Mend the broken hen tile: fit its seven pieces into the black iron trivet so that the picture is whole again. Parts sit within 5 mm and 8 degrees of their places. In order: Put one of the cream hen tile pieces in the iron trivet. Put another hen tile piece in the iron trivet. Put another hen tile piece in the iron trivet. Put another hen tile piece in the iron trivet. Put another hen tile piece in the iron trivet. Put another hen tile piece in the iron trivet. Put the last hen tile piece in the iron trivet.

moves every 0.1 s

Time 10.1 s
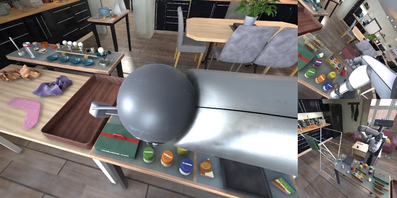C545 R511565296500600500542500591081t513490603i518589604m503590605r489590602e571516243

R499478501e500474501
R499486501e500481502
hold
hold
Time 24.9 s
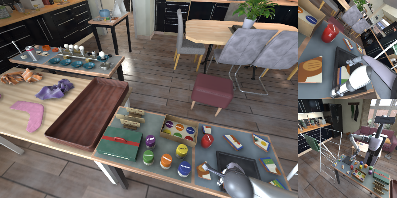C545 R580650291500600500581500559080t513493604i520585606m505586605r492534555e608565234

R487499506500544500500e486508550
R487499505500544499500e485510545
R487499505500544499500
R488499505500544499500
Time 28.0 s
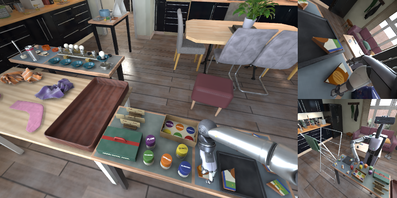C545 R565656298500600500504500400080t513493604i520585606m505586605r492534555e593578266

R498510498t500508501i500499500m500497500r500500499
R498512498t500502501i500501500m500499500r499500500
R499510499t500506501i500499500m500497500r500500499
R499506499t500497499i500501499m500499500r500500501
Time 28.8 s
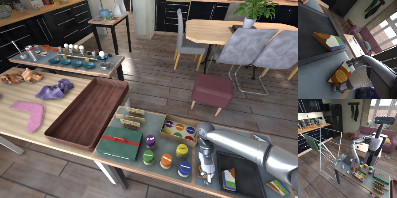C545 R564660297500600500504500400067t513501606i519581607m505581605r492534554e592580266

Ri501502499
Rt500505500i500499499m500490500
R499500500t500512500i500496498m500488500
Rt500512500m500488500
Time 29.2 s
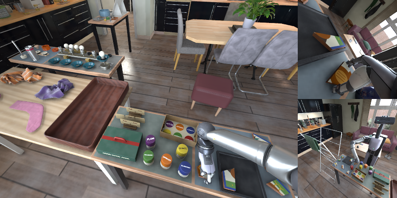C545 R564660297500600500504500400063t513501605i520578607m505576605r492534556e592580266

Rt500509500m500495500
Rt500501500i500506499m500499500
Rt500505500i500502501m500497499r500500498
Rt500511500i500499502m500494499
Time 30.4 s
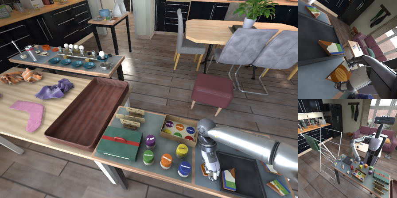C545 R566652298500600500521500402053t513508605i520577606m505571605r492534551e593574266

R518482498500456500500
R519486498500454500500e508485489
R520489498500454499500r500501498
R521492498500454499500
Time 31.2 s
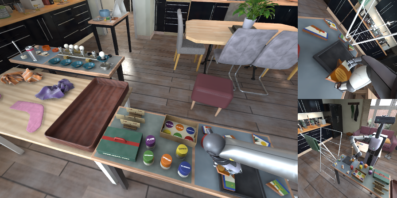C545 R581646296499600500597501476053t513508605i520577606m505571605r492535547e601564254

R520499497500455499500e518493459
R520499498500454499500
R521500498500454499500
R521500498500454500500
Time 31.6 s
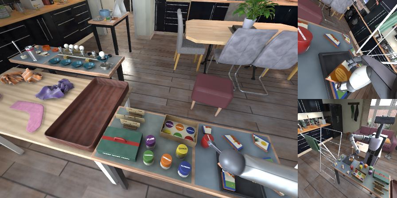C545 R588645296500600500596500529053t513508605i520577606m505571605r491536547e606561239

R521501498500454500500
R521502498500454500500e508511439
R520504498500454500500e505516439
R519505498500456499500e501516449
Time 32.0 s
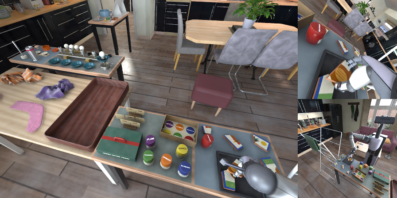C545 R596646295499600499567501574053t513508605i520577606m505571605r491536547e609564219

R517507499501460499500
R513509499501468499500
R509511500501478500500
R505510500500488500500
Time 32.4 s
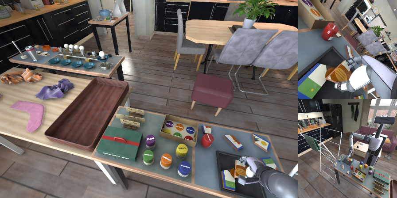C545 R600649295500600500536500593053t513508605i520577606m505571605r491536547e609566210

R502507500
hold
hold
R499499500
hold
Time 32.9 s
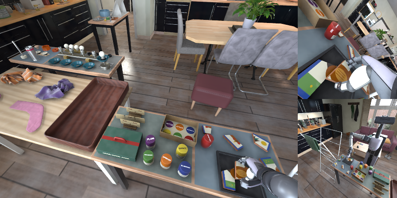C545 R602651294500600500529500596053t513508605i520577606m505571605r491536547e609566211

hold
hold
R499499501
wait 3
R499500500500499500500
R500501499500498500500
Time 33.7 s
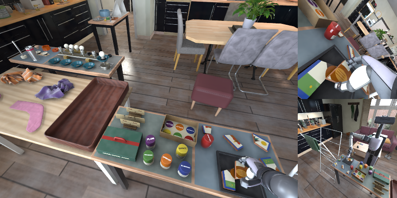C545 R602651295500600500529500596053t513508605i520577606m505571605r491536547e609566211

R501503498500496500500
R502504498500496500500
R501505499
R500505500500498500500
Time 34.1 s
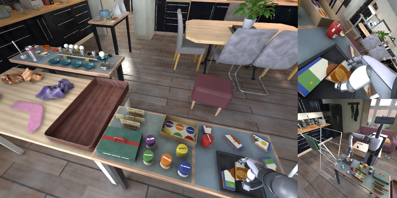C545 R602653294500600500525500597053t513508605i520577606m505571605r491536547e609566211

R498506500
R497506500
R497506501
R498505501
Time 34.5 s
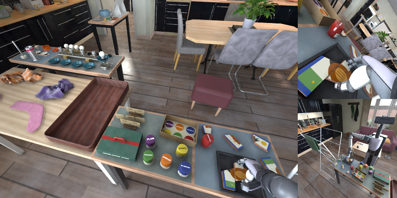C545 R602655294500600500524500597053t513508605i520577606m505571605r491536547e609567212

R498504501
R499502500
hold
Rt501513499i499496500
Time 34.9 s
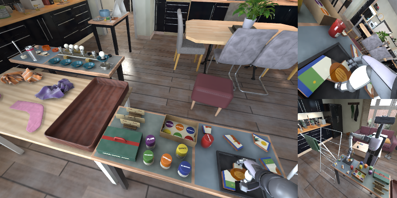C545 R602656294500600500524500597053t513508605i520577606m505571605r491536547e609567213

hold
hold
R499500500t500507499i500498500m500495499
Rt499500500i501500500m500500501
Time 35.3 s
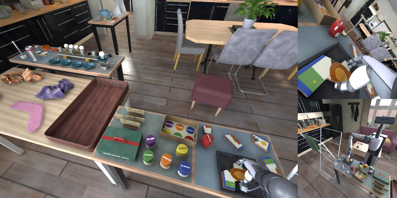C545 R602656294500600500524500597054t513508605i519577606m505571605r491536547e609567213

Rt500499500i501502500m500502500
Rt500498500i500503500m500503500
R499498500t500497500i500503500m500504499
R500494500m500503500
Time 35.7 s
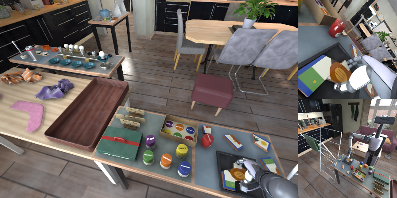C545 R602656294500600500524500597060t513505605i520580606m505574605r491536547e609567213

R503487499500502500500t500495500m500505500r500499502
R508482498500506500500i500499500r500498505
R521482493500514500500i500497500r501498506e497508476
R534486489500523499500r501499505
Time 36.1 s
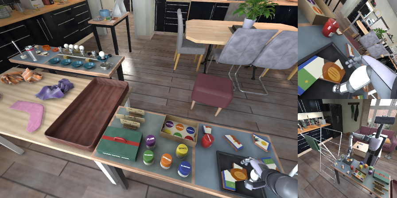C545 R606651293500600500533500594065t513501605i520579606m505578605r492534552e609567209

R546491485500530499500i500499499r500500504
R552495483500533499500r500500503
R555499482500535500500
R554503482500534500500
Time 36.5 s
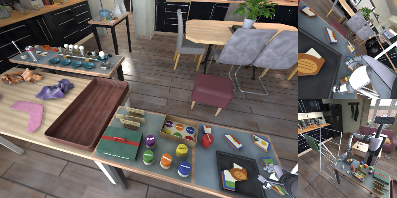C545 R621649288500600500562500578065t513501605i520578605m505578605r492534555e608572202

R549508485500531499500
R540512488500526499500
R527515492500518499500
R515515495500511500500
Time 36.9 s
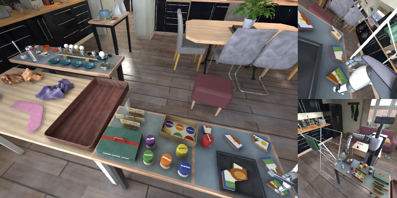C545 R637654283500600500585500553065t513501605i520578605m505578605r492534555e608569206

R506510498
R501505499
hold
hold
hold
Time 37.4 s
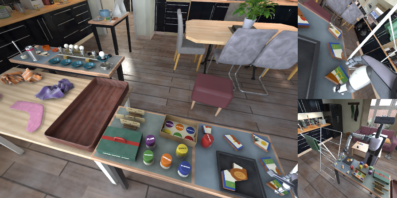C545 R638656282500600500586500551065t513501605i520578605m505578605r492534555e609569209

hold
R499505500t500503500i500497500m500497500
R499510500t500504501m500498500
R499512500t500502500m500497500
R499510500t500504500i500497501m500498500
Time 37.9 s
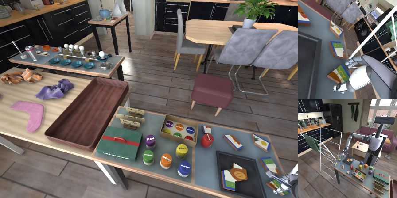C545 R638659282500600500586500551060t513503605i520576605m505576605r492534555e609569211

R499506500t500500499i500499500m500499500
Rt500502500i500498500m500497500
Rt500498500i500501500m500500499
Rm500501500
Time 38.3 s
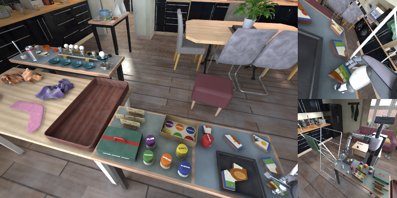C545 R638660282500600500586500551059t513504605i520575605m505575605r492534555e609569212

hold
Rm500501500
Rt500507500i500492500m500491500
R500500501t500511500i500489500m500488500
Ri500489500m500488500
Rt500509500i500496500m500495500
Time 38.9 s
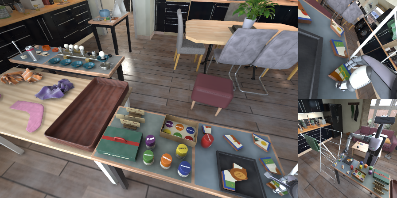C545 R638660282500600500586500551045t513510605i520568606m505567605r492534555e609569212

Rt500500499m500500499
Rt500506499i499497499m500498499r500500499
Rt501511499i499493499m500495499r500500497
R499499500t501514498i499493499m500494499
R499496500t501515498i500491499m500493499
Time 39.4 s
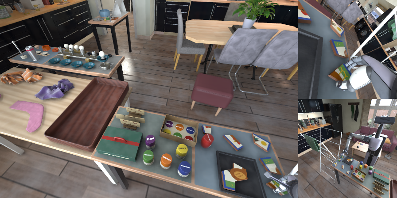C545 R638661282500600500586500551041t513512605i520566605m505564605r492534553e609569212

R499490500m500492499r500500498
R496484500500505499500i499490499r500500498
R491478499500513499500i499491499r500500498
R485478498500523500500
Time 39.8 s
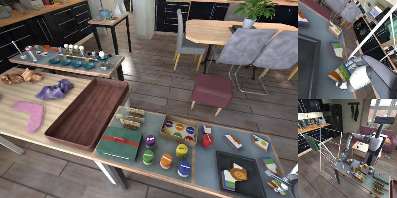C545 R637656282500600500589500546040t513512605i520565605m506563606r492534551e609568210

R479479498500533500500t501515498r500500498
R474483498499539500500
R471488497499543500500
R470492497499544500500m499493498r500501498e499489539
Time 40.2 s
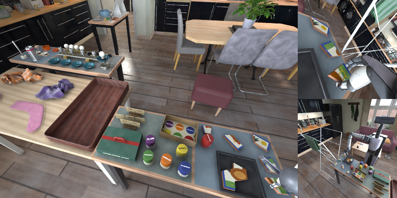C545 R631651282500600500599500513040t513512605i520565605m506563606r492534549e609564217

R470494496500544500500e498494538
R470496496500544500500e497497536
R470497496500543500500e496500534
R470499497499543500500r500501500
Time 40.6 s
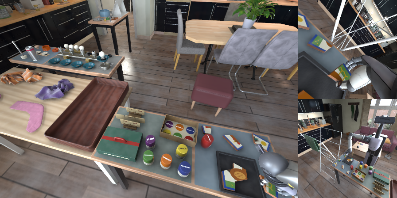C545 R621650280500600500593500462040t513512605i520565605m505563605r492535547e609563229

R470499497499544500500
R470499497500544500500
R470499496500544500500
R470500496500544500500
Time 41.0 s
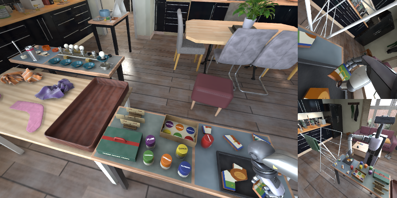C545 R610649279500600500557500418040t513512605i520565605m505563605r492536547e607564238

R470500496500544500500
R471500497499541500500
R474500497500537500500
R479502497500530500500
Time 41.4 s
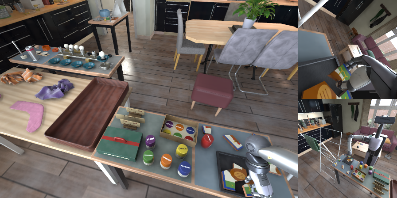C545 R601650278500600500512500401040t513512605i520565605m505563605r492536547e606566241

R485504498500522500500
R490504498500514500500
hold
hold
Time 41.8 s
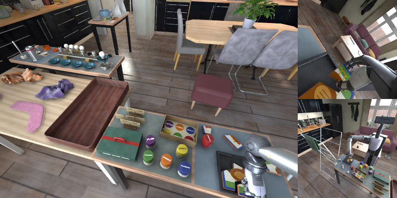C545 R597651277500600500492500400040t513512605i520565605m505563605r492536547e606567241

hold
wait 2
R499500500
R499501500
R498503500
